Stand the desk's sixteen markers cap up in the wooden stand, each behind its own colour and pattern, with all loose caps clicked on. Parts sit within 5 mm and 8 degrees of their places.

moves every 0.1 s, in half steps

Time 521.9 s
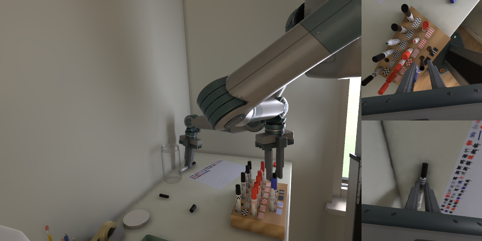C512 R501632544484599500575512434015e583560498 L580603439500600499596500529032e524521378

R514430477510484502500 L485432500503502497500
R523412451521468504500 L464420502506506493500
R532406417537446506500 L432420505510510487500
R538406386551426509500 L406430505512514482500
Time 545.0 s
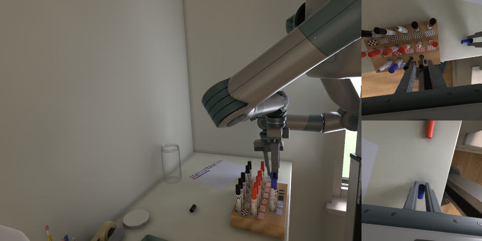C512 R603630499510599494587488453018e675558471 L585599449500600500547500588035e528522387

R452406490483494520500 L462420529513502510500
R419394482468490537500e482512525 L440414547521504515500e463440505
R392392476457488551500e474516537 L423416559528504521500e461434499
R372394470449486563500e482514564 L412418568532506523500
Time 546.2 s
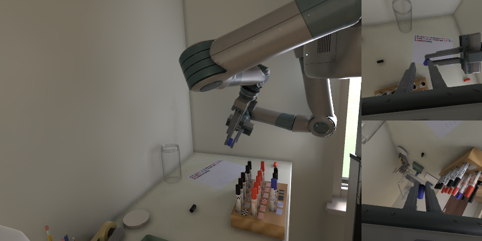C512 R546582487445535425581544461018e653567487 L548566479472586542556480580035e515499385

R438444487470494537500 L457534547509502507500
L474546535
L484538524
R498494496 L494524511
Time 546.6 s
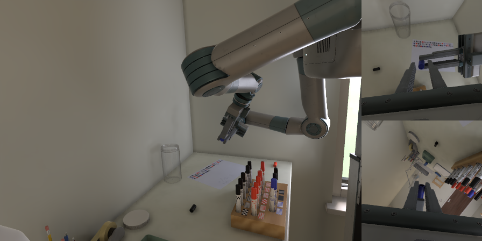C512 R540577486443521421576549458018e646569487 L543572484470585544557479579035e516502385

hold
hold
hold
hold
L501498497500500500465
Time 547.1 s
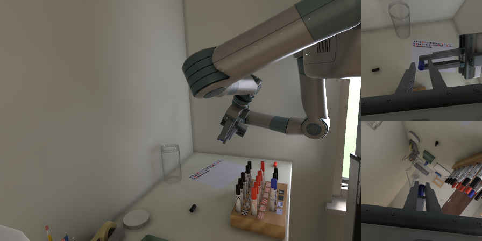C512 R540577486443521421576549458018e645569486 L542573485470584544557479579035e517503385

hold
hold
hold
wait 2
R502498499501500502528
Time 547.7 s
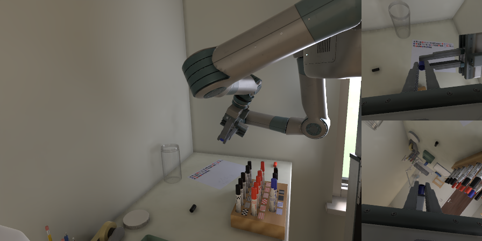C512 R540577486443521421576549458018e646569486 L542573485470585544557479579016e516503385

hold
hold
hold
R505496502 L504496494
R512494512501500497500 L506486482500498500500
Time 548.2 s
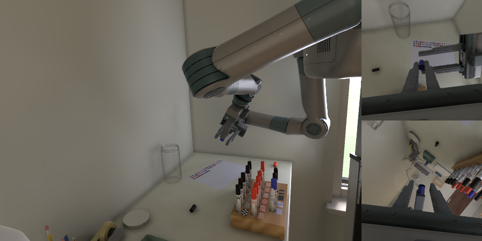C512 R540577486443521421576550458046e646569487 L542573485470585544557479579016e516503385

R513496521504498490500 L512480462499494498500e492490482
R502502519510498472500 L520482435496484491500e494496470
R479514502516496452500 L532492411492474486500e497508462
R446528471526496428500 L540508394487466479500e504526457
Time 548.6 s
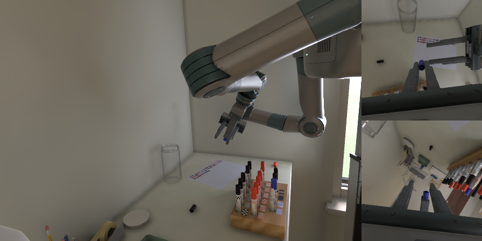C512 R540578488448534421584539462046e645568492 L546571475471587540549478584016e516502381

R420536440537502417500e393504570 L547522385485460476500e509538455
R407538409550514424500e385504536 L549532379482456473500e514548451
R406536390561526444500 L551534379482454473500e517550447
R413536376567532463500 L553534380482452473500e520552444
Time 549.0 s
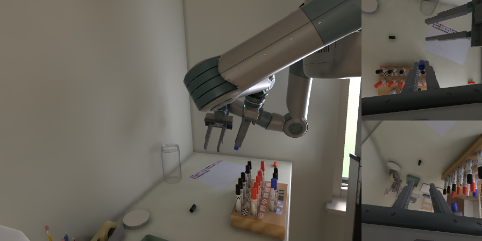C512 R525585475464569438592513463046e628569499 L552575457476594526525480595016e517509374

R421542379565532474500 L555534379482452473500e523552436
R430566397556524478500 L557534378484452472500e525550431
R438592420546516474500 L555534379481454471500
R446616438534510473500 L554534381482454473500
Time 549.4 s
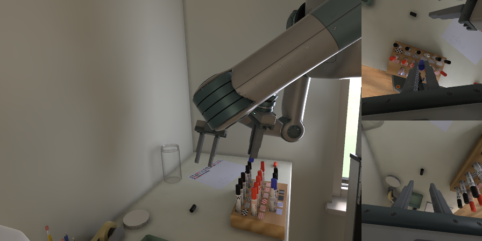C512 R514596459469589465588513455046e615570485 L561581438485598512498487599016e521517364

R450628449528506469500 L554534386482454473500
R456632453523504468500e416480460 L550540394485456474500
R462624457520504470500e415478464 L546542409486464478500
R470602465518502475500 L533544434491474484500
